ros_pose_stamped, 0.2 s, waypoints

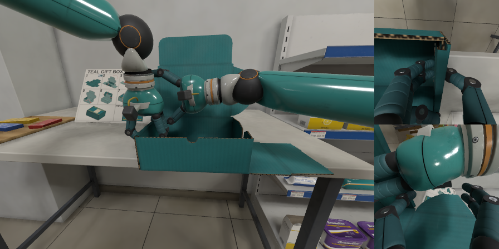R 556 134 143, 21 97 -15, 5 14 99, 90, tips 0 -50 146, 12 57 146, -12 58 146. L 511 134 33, 16 1 -99, 0 100 1, 7, tips 0 13 144, 12 -11 146, -12 -11 146. Base. Head 5 18. Camera 194 8 191, 95 9 -30, 9 -100 0
right_pose: {position: {x: 0.5557, y: 0.1342, z: 0.1427}, orientation: {x: 0.085, y: 0.753, z: 0.649, w: 0.064}}
right_gripper: {position: 0.0905}
right_thumb: {thumb_x: 0.0000, thumb_y: -0.0500, thumb_z: 0.1455}
right_index: {index_x: 0.0115, index_y: 0.0574, index_z: 0.1465}
right_middle: {middle_x: -0.0115, middle_y: 0.0578, middle_z: 0.1464}
left_pose: {position: {x: 0.5112, y: 0.1345, z: 0.0327}, orientation: {x: -0.002, y: 0.997, z: 0.003, w: 0.080}}
left_gripper: {position: 0.0066}
left_thumb: {thumb_x: 0.0000, thumb_y: 0.0127, thumb_z: 0.1439}
left_index: {index_x: 0.0115, index_y: -0.0114, index_z: 0.1461}
left_middle: {middle_x: -0.0115, middle_y: -0.0108, middle_z: 0.1460}
base: {forward: 0.0000, left: 0.0000, turn_left: 0.000}
head: {pan: 0.091, tilt: 0.308}

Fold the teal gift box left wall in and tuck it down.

right_pose: {position: {x: 0.5575, y: 0.1351, z: 0.1320}, orientation: {x: 0.086, y: 0.754, z: 0.647, w: 0.067}}
right_gripper: {position: 0.0691}
right_thumb: {thumb_x: 0.0000, thumb_y: -0.0459, thumb_z: 0.1453}
right_index: {index_x: 0.0115, index_y: 0.0377, index_z: 0.1461}
right_middle: {middle_x: -0.0115, middle_y: 0.0384, middle_z: 0.1464}
left_pose: {position: {x: 0.5118, y: 0.1342, z: 0.0319}, orientation: {x: -0.003, y: 0.997, z: -0.002, w: 0.080}}
left_gripper: {position: 0.0196}
left_thumb: {thumb_x: 0.0000, thumb_y: 0.0202, thumb_z: 0.1441}
left_index: {index_x: 0.0115, index_y: -0.0191, index_z: 0.1461}
left_middle: {middle_x: -0.0115, middle_y: -0.0196, middle_z: 0.1461}
base: {forward: 0.0006, left: 0.0002, turn_left: 0.000}
